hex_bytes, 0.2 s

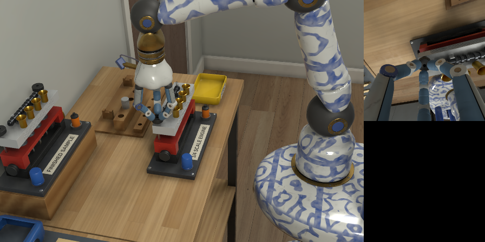R -94 712 997, 0 100 0, 87 0 50, 13, tips 0 -15 147, 12 7 146, -12 6 146. Base. Camera 872, -3 60 80, 100 5 0

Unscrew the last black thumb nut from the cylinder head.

8058078027FF7FE273E80800800800800800800800800800800800800
